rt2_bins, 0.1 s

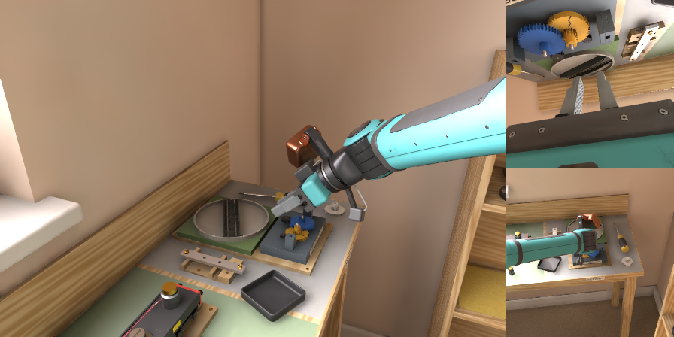R 541 -441 96, 74 -3 -67, 4 100 0, 22. Camera 338 214 494, 34 -84 -42, -93 -37 -1

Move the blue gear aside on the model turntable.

0 122 121 126 128 128 128 204
